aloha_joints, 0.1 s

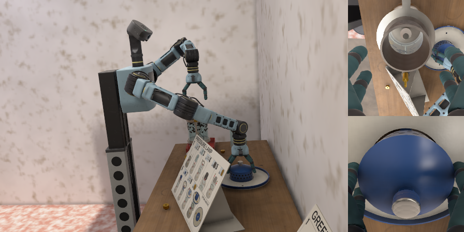R joints 65 28 -95 57 -101 64 37, 546 -221 790, 0 0 -100, -100 9 0, 112, tips 19 -64 132, 19 65 131, -19 65 131, -19 -64 132. L joints 125 8 -102 101 -57 78 81, 349 -52 1145, 0 0 -100, 100 -9 0, 95, tips 18 56 132, 19 -56 131, -19 -56 131, -19 56 131. Torso joints 773. Base. Camera 342 -1699 1414, -7 97 -21, 99 5 -9
[2.181, 0.137, -1.788, 1.763, -0.992, 1.365, 1.408, 0.85, 0.018, 0.056, 0.132, 0.019, -0.056, 0.131, -0.019, -0.056, 0.131, -0.019, 0.056, 0.131, 1.126, 0.489, -1.650, 0.987, -1.756, 1.116, 0.646, 1.00, 0.019, -0.064, 0.132, 0.019, 0.065, 0.131, -0.019, 0.065, 0.131, -0.019, -0.064, 0.132, 0.773, 0.000, 0.000, 0.000]

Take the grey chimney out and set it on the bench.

[2.182, 0.137, -1.787, 1.763, -0.992, 1.365, 1.408, 0.85, 0.018, 0.056, 0.132, 0.019, -0.055, 0.131, -0.019, -0.056, 0.131, -0.019, 0.056, 0.131, 1.126, 0.495, -1.651, 0.996, -1.758, 1.115, 0.650, 0.99, 0.019, -0.064, 0.132, 0.019, 0.062, 0.132, -0.019, 0.063, 0.132, -0.019, -0.064, 0.132, 0.773, 0.000, 0.000, 0.000]
